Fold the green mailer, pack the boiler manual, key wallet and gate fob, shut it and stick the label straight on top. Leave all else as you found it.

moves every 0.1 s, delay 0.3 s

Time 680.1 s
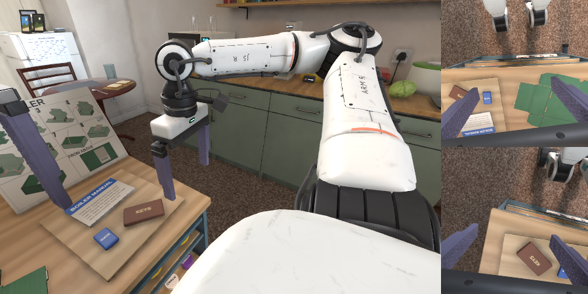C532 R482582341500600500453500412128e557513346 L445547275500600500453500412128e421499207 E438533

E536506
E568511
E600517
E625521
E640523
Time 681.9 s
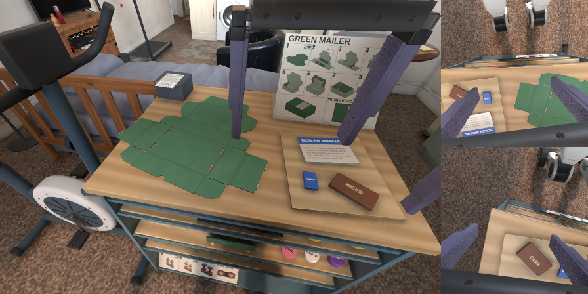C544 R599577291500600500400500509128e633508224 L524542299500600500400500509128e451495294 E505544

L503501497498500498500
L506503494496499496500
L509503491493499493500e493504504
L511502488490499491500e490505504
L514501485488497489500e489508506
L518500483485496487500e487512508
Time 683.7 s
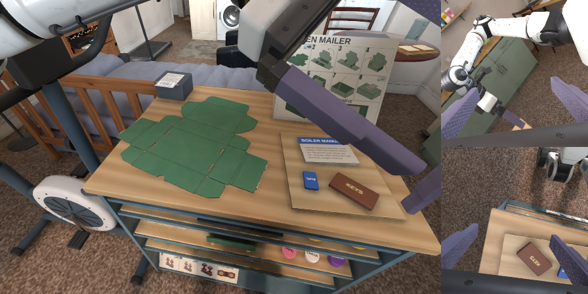C544 R599577291500600500400500509128e633508224 L549515287581524447442542431128e423520303 E505544

L476488582454474489500e470531491
L467502586451474491500e472529489
L459516585448476491500e471527486
L452529580446477490500
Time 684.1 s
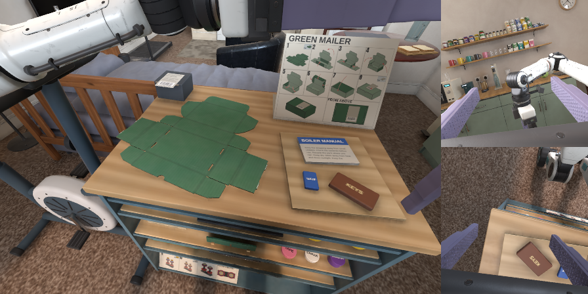C544 R599577291500600500400500509128e633508224 L546501311596485475475501403128e413530302 E505544

L447539571444479489500
L443543559443481486500e477521482
L442546547444481482500e480518482
L443546534447481480500
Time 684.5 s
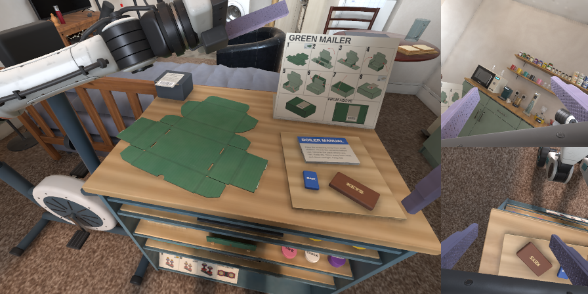C544 R598577291500600500400500509128e632508224 L526509352590477537506423437128e398544294 E505544

L447544522452482479500
L451540512457482479500
L454537506461482480500
L457535500465482481500
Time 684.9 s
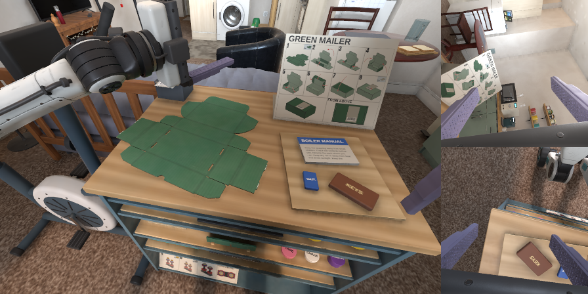C544 R599577291500600500400500509128e633508224 L500530371571501570486402516128e389552286 E505544

L460533495468482482500
L463531492470481483500
L466529489473481484500
L469526486476482486500e492504489
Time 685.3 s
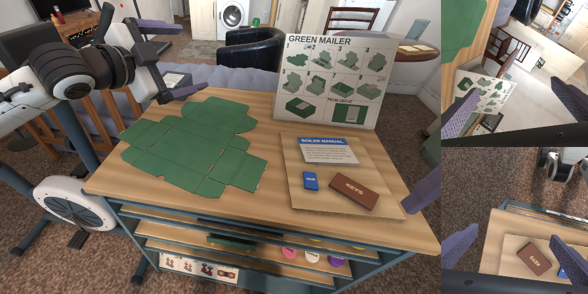C544 R599577291500600500400500509128e633508224 L480547372554527579449435557128e384555279 E505544

L471524485479484488500e494505490
L474522485481485490500e494503491
L477519485483485491500e496502493
L481515485486487493500
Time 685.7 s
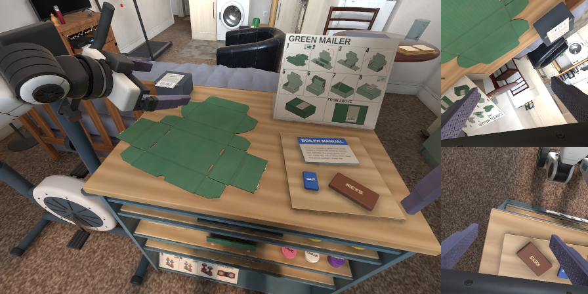C544 R599577291500600500400500509128e633508224 L467558367542545578424470558128e381556275 E505544

L483514487488489495500
L486511489490491496500
L490508491493493496500
L493506493495495498500e500504498
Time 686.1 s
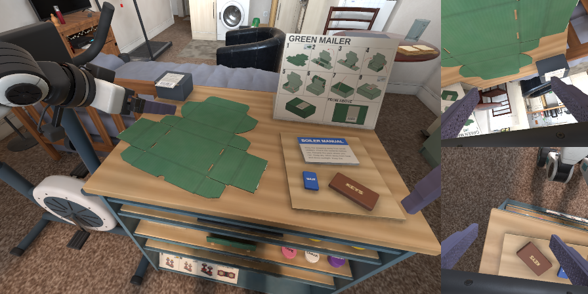C544 R599577291500600500400500509128e633508224 L455567360532561573409497542128e377557270 E505544

L495503496497497499500e501503500
hold
hold
hold
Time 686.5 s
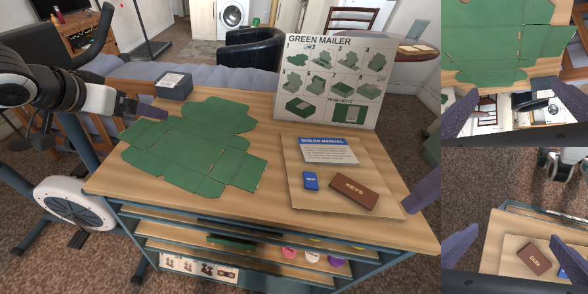C544 R599577291500600500400500509128e633508224 L451571356528567569406506533128e377557269 E505544

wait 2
R499500500500501501500
R496501501501503503500
R492502502501506505500
R489502503502508507500e501502497
